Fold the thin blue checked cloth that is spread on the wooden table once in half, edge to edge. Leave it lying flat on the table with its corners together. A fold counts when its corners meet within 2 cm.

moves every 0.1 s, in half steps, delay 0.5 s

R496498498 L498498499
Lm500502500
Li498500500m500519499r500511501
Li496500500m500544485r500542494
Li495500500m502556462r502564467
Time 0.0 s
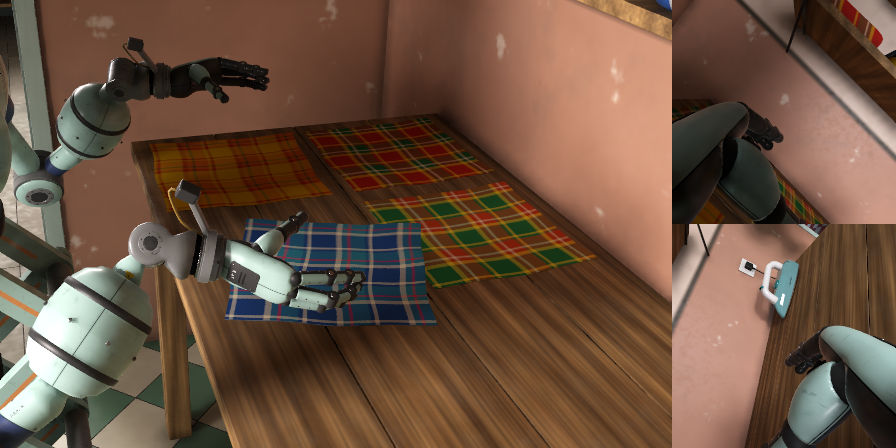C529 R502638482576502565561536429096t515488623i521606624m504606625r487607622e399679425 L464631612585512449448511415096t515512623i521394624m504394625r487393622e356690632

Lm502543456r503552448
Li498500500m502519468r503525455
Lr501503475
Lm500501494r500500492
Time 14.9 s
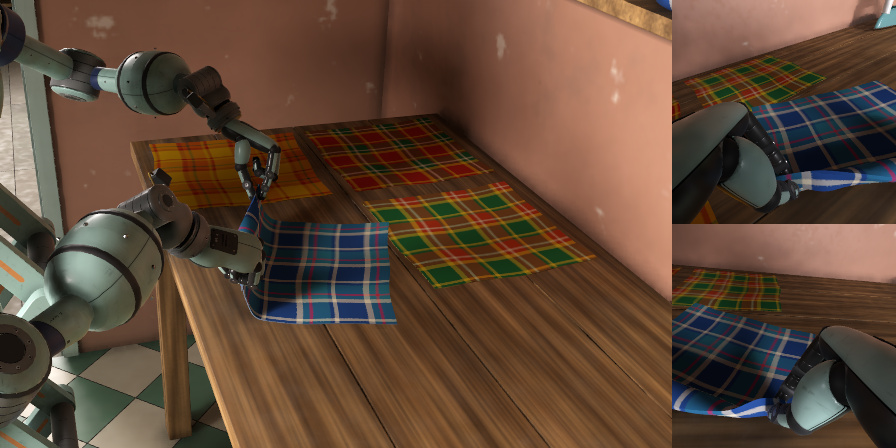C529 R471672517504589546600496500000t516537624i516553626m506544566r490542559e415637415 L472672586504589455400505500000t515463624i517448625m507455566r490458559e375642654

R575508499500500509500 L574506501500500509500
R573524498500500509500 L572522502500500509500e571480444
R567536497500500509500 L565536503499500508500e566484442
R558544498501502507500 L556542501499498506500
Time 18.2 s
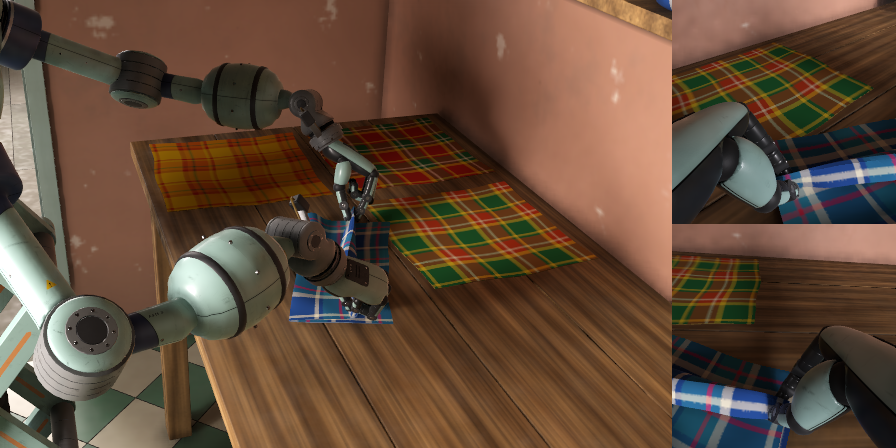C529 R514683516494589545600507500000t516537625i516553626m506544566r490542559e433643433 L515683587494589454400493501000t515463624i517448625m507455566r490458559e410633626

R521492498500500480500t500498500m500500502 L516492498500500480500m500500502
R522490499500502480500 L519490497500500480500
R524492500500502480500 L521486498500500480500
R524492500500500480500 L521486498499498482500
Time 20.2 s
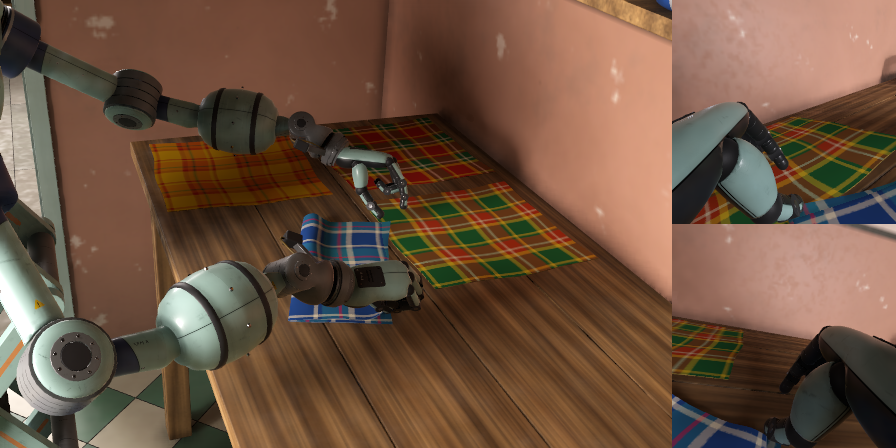C529 R531680515538580546590457500017t515525624i515570625m506543574r490540566e426653438 L532680589539580454410544501017t515476624i515431625m507456574r490460566e409641619

R449422481499500506500 L441420513501500507500e477478566
R439426479500500509500 L434424514500500509500
R427438476500500511500 L425436516500500511500
R417448476501500513500 L416448517498500514500
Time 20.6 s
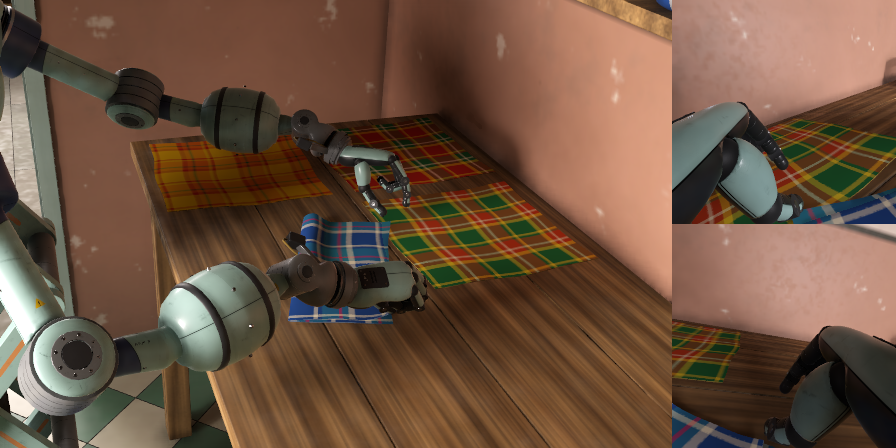C529 R531676513539580546590456500017t515525624i515570625m506543574r490540566e426649434 L532676591539580454410544501017t515476624i515431625m507456574r490460566e408639623

R411460478501500513500 L409462516500500515500
R411472479500500511500e482456461 L409472516499502513500
R435484484499500508500 L434484510499502508500
R469494490500500504500 L468494503
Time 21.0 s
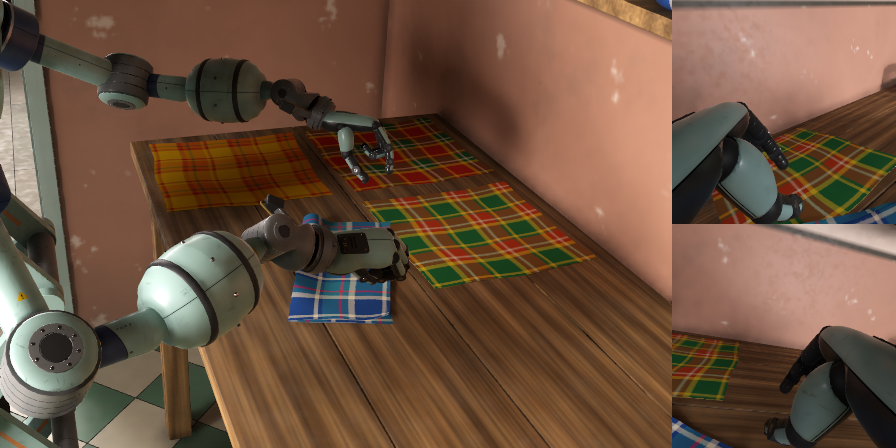C529 R520661510536582545592460500017t515525624i515570625m506543574r490540566e424640422 L521661595536582455408540501017t515476624i515431625m507456574r490460566e399637640

hold
hold
hold
hold
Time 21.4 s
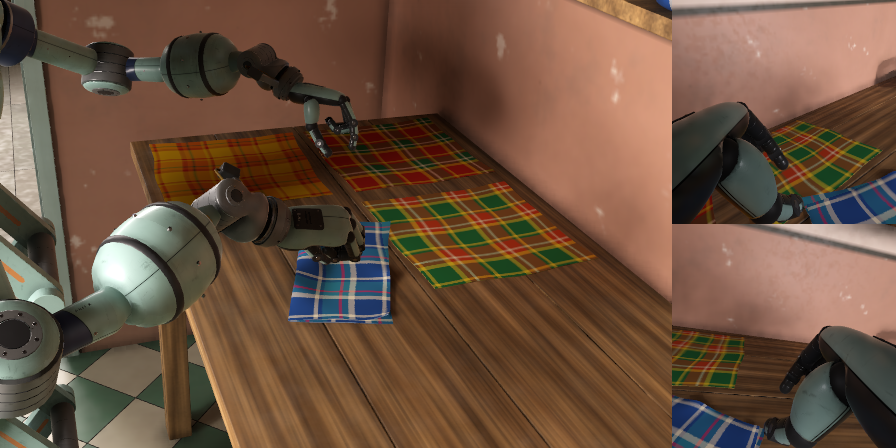C529 R503653506529584545595468500017t515525624i515570625m506543574r490540566e419629412 L504653600529584455405532500017t515476624i515431625m507456574r490460566e388636650

hold
R495498496 L495498498
L495498496
R495498496
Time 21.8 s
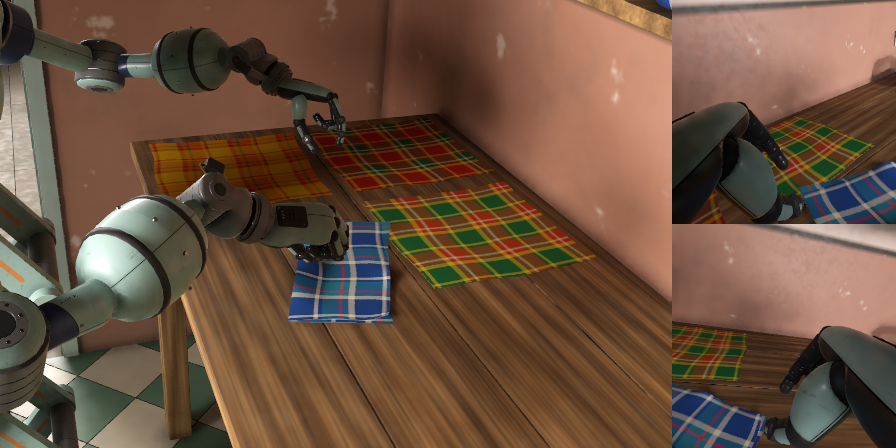C529 R501653505528585545595469500017t515525624i515570625m506543574r490540566e418629412 L502653600528585454405531500017t515476624i515431625m507456574r490460566e387636651

hold
hold
R493502525 L491502491
R488508556 L486508483
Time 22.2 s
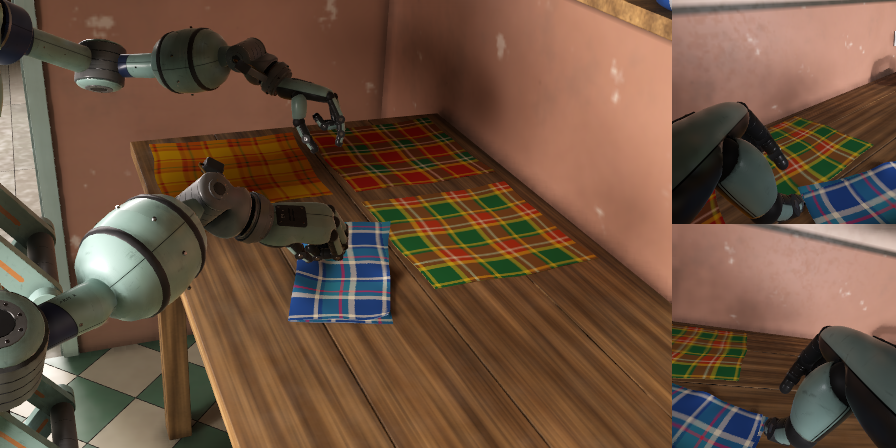C529 R501653505528585545595469500017t515525624i515570625m506543574r490540566e418628412 L502653600528584454405531500017t515476624i515431625m507456574r490460566e387636651

R484514585499500497500 L482514477501500498500
R482518599500500496500 L481520474
R480522607 L480524471502500496500
R480528607502500496500e534572614 L480528471500500496500
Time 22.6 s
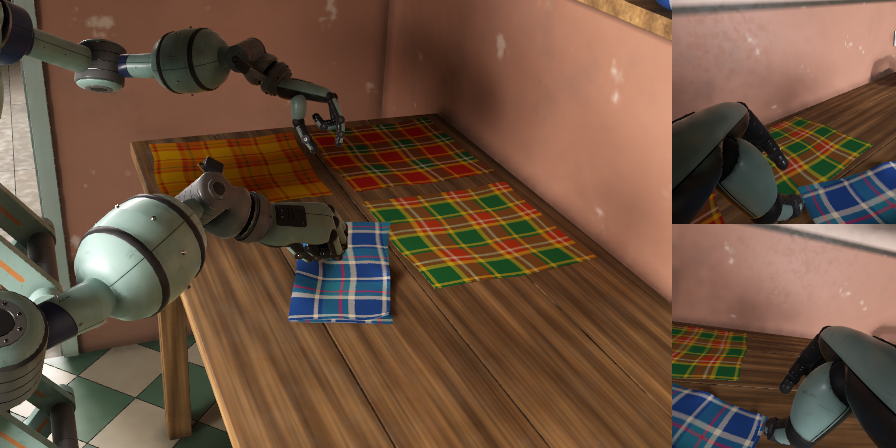C529 R501653505528585545595469500017t515525624i515570625m506543574r490540566e418628411 L502653599528584454405531500017t515476624i515431625m507456574r490460566e387636651

R484534604500500496500 L482534472500500496500
R486542599500500496500 L484542473
R490548590500500496500 L487550475500500496500
R493554578500500496500 L493554477
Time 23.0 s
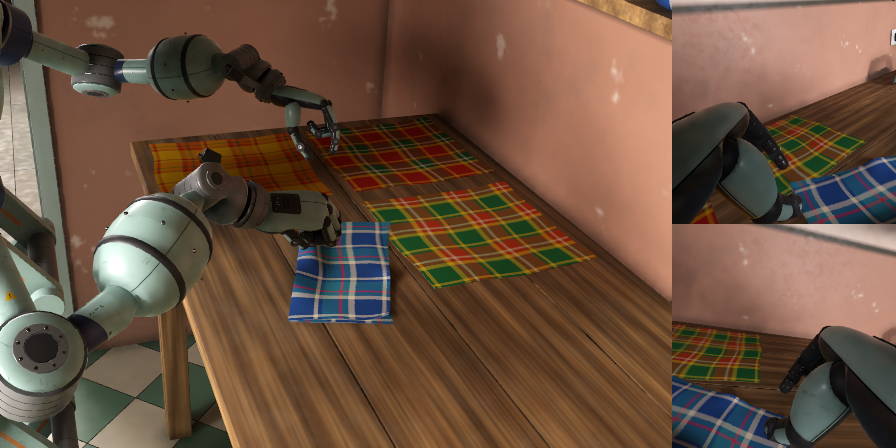C529 R498656521529584545595468500017t515525624i515570625m506543574r490540566e424644426 L499656595528584454405532500017t515476624i515431625m507456574r490460566e385639650

R496556562500500496500 L497556483500500496500
R500554544e495518546 L501554487
R508548521501500498500e499508526 L506548492501500498500
R515536505e504502515 L513536495
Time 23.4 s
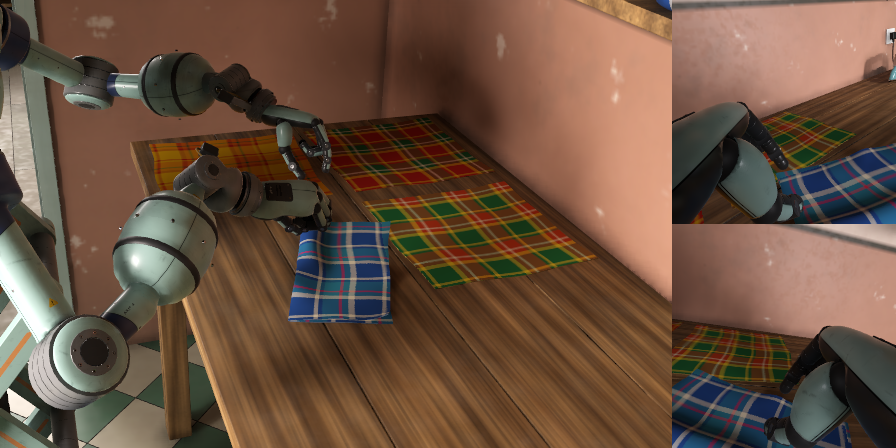C529 R496663543531584545594465500017t515525624i515570625m506543574r490540566e428658447 L496663590531584455406535500017t515476624i515431625m507456574r490460566e382644648

R519526497e508500512 L516524498
R521514498e513496515 L518512499
R521504498e516492514 L518504499
R518500499e518492515 L518500499
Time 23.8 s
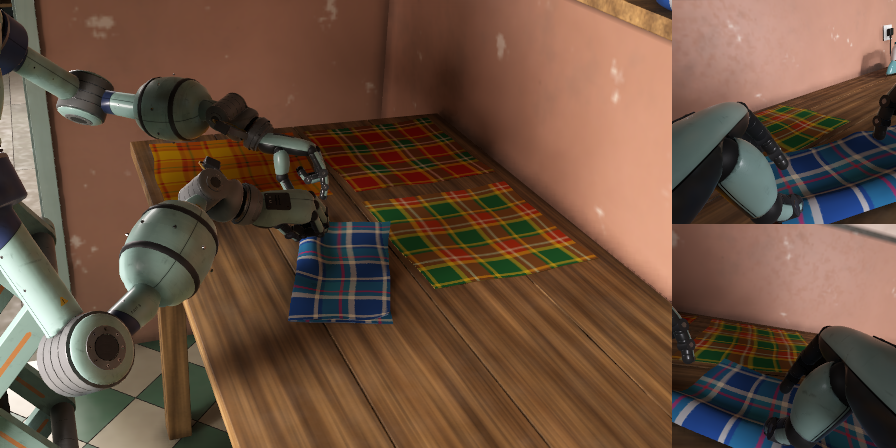C529 R496676558533583545593463500017t515525624i515570625m506543574r490540566e425665460 L496676586533583454407537500017t515476624i515431625m507456574r490460566e380651642

R510498498
L500498496
hold
hold
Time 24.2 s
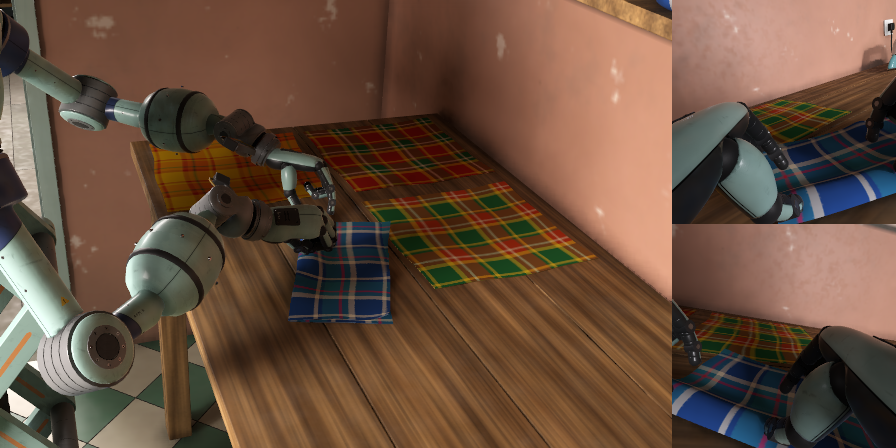C529 R499681558533583545593463500017t515525624i515570625m506543574r490540566e425665461 L499681586533583454407537501017t515476624i515431625m507456574r490460566e383651641

hold
R498500499
L497500497
hold
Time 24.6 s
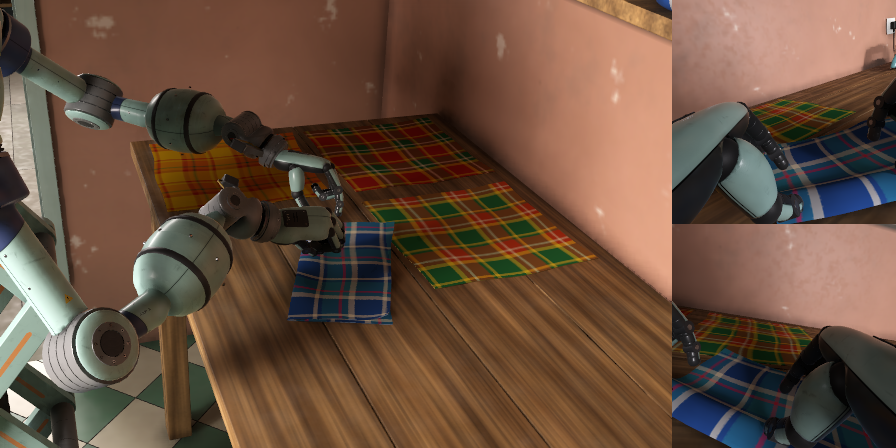C529 R502681558533583545593463500017t515525624i515570625m506543574r490540566e426665461 L502682586533583455407537500017t515476624i515431625m507456574r490460566e385650640

L497498497
hold
hold
hold
R498488499 L502502496499498513500t500503500i500497500
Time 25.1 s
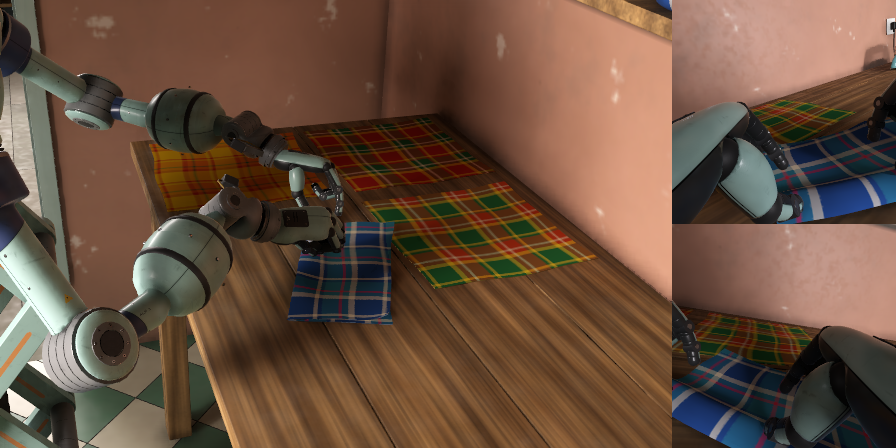C529 R502681558533583545593463500017t515525624i515570625m506543574r490540566e426665461 L502682586533583455407538500017t515476624i515431625m507456574r490460566e385650640

R496478498 L505506498499496526500t500507500i500493500
R496468494499500502500 L510506498499496532500t500510500i500490500
R496460489501500503500 L509506500498496534500t500511500i500489500
R493452481500500504500 L507504499499496530500t500512500i500489500
R489450475 L504504500499496526500t500515500i500489500
R485452465500500504500e521476477 L503504497500496520500t500516500i500490500
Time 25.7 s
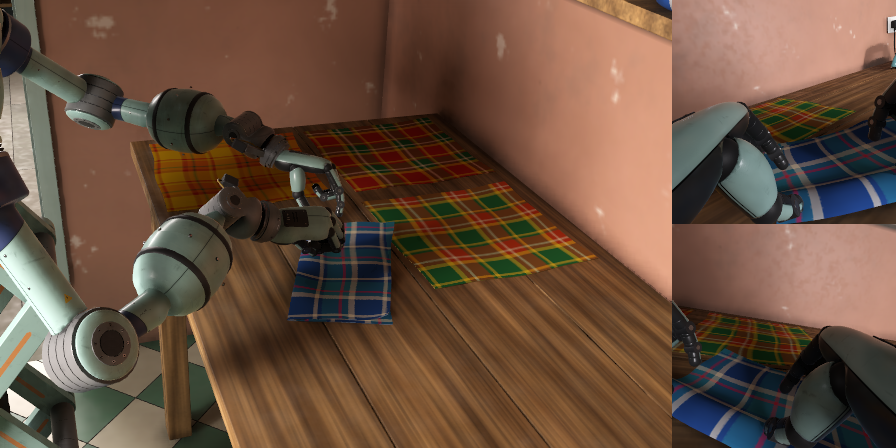C529 R502680558533583545593463500017t515525624i515570625m506543574r490540566e427664461 L503682586529584454405532499019t515477624i515429625m507456574r490460566e388648639

R483456455500500504500 L503502499501498513500t500514499
R483464451500500504500 L503498497t500510499
R482472452 L503498499501500503500t500501500
R483480460499500502500 L503498499t500496501i500501500
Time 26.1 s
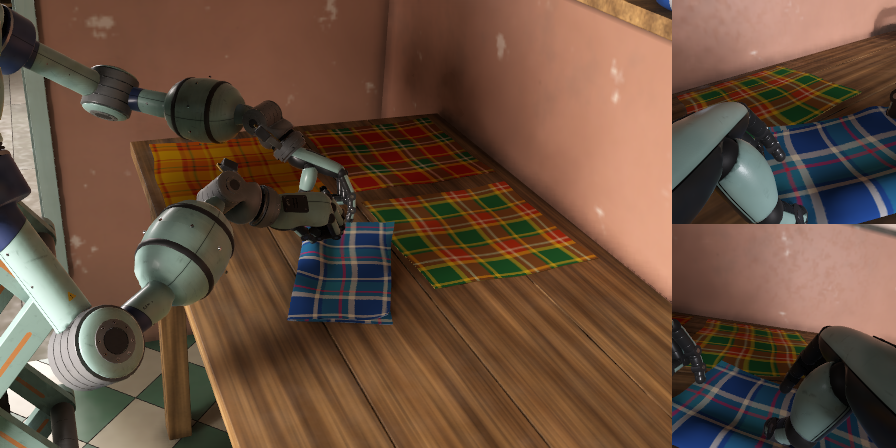C529 R502673556532583546594465500017t515525624i515570625m506543574r490540566e429662459 L505684586512588454401512497036t515487624i515417626m507456574r490460566e395644637

R487486466499500502500 L503498499t500488502i500507501m500500499r500500499
R491494481 L503496499t501483501i501514500m500500497r500500497
R497496492 L503496499t501481500i501517500
L502498501m500500497r500500497
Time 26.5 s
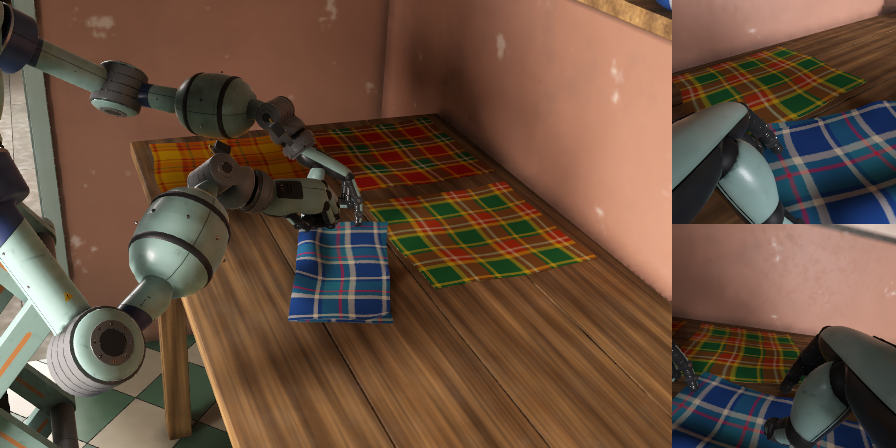C529 R498663546529584546595468500017t515525624i515570625m506543574r490540566e430657449 L506685586503589455400501495058t515505624i515408626m507456574r490460566e400641634

L502498501t500489498i500509498m500500497r500500497
L503498499t500492499i500507499m500500497r500500497
Lt499494499m500500497r500500497
Lt499498500i500502500m500500497r500499498
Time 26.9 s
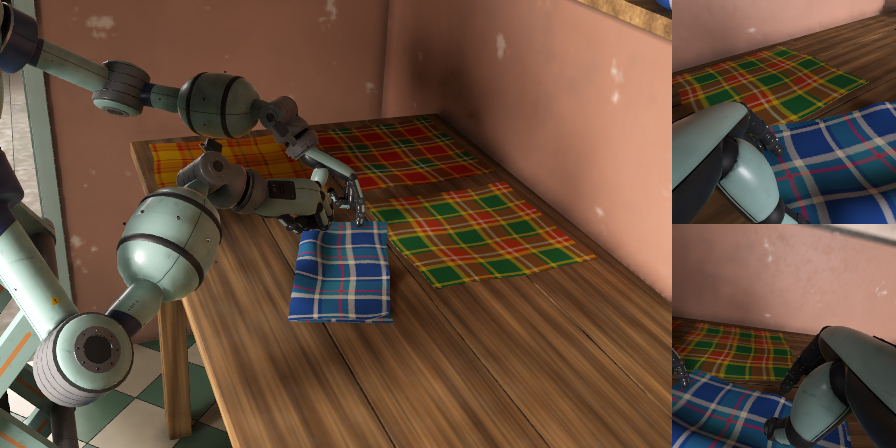C529 R496661541528585545595469500017t515525624i515570625m506543574r490540566e429656445 L507685586503589455400501495045t515495625i515414626m507456573r490460565e401641634

Lt499499500
Lm500500501r500499501
Lm500500503r500500502
Lm500500504r500500503
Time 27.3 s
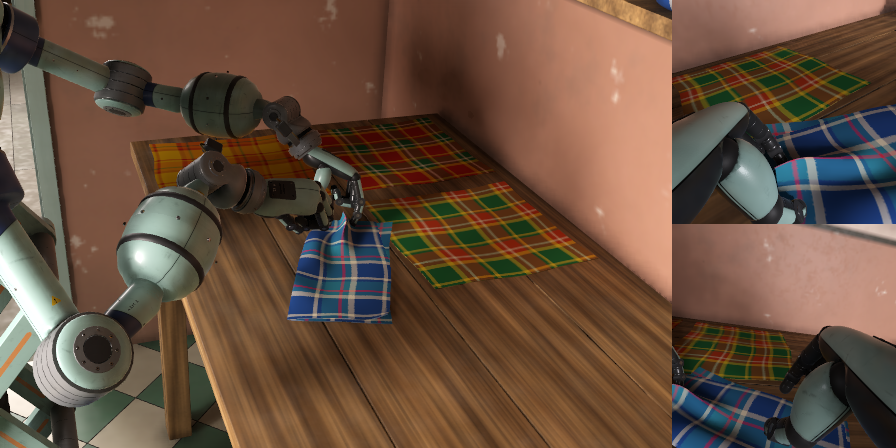C529 R496661541528585545595469500017t515525624i515570625m506543574r490540566e429656445 L509685586503589455400501495022t516480624i516429625m507456569r490460561e402640633

Lt500501500
R498500499 L497498501i500499500m500500502r500500502
R499500502 Lm500500502r500500502
hold
Lm500500502
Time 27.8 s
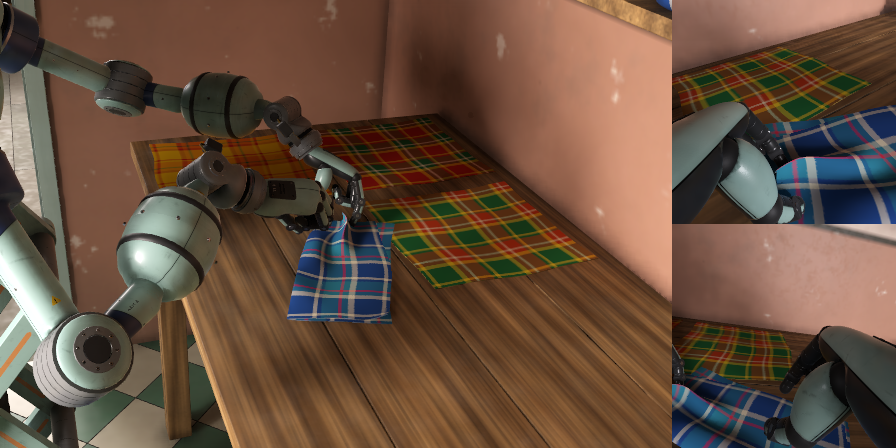C529 R496661541528585545595469500017t515525624i515570625m506543574r490540566e429656445 L509685586503589455400501495019t515478624i516431625m507456568r490459561e402640632

Lr500500501
hold
Lt499503501i499496501
Lt499516502i499484502m500500501r500501501
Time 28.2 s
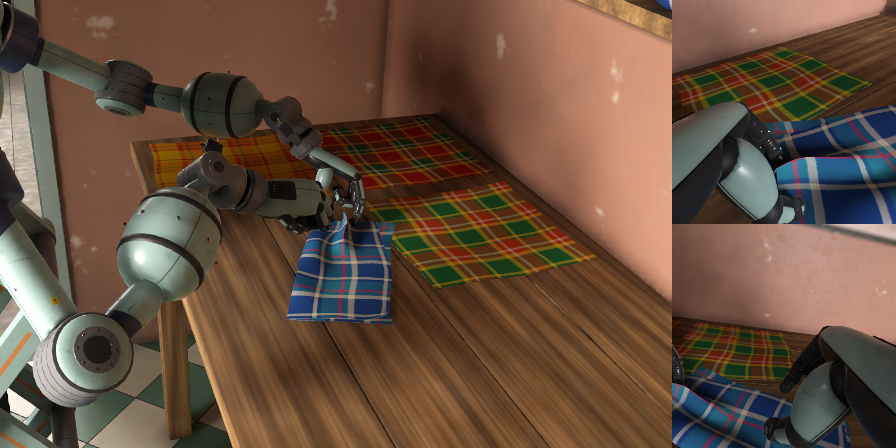C529 R496661541528585545595469500017t515525624i515570625m506543574r490540566e429656445 L509685587503589455400501495020t516478624i516430625m507456571r490459563e402640632

L498496499t499526501i499474501
L498498499t499528499i500473499m500500501r500500501
L499498497t500525495i501479497r500500501
L499498497t500517495i501484496
Lt500506498
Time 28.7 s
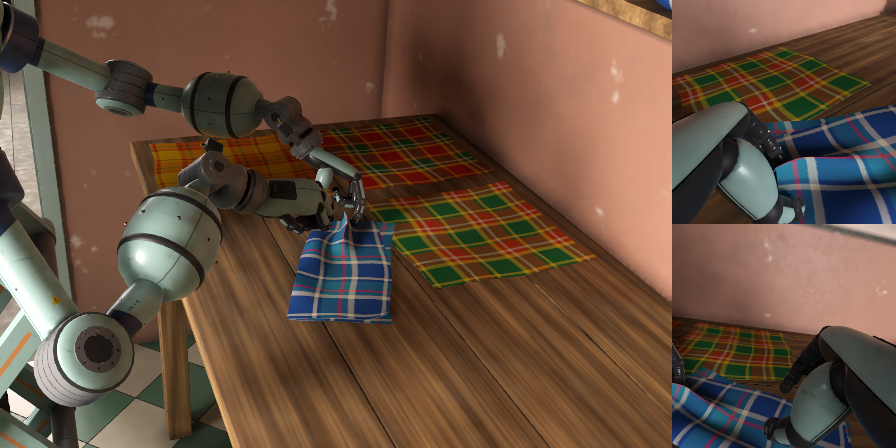C529 R496661541528585545595469500017t515525624i515570625m506543574r490540566e429656445 L509685587503589455400501495026t516482625i515425626m507456573r490459565e402640632

L500496500t500499500i500498499
Li500501500
L498496499t500498501i500502501
L498496499
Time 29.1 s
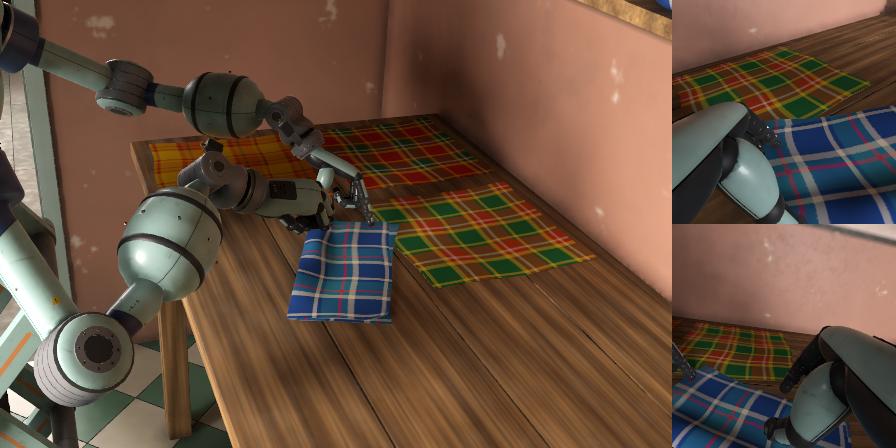C529 R496661541528585545595469500017t515525624i515570625m506543574r490540566e429656445 L510685587503589455400501495069t515511623i515397625m507456574r490460566e402640632

hold
hold
hold
hold
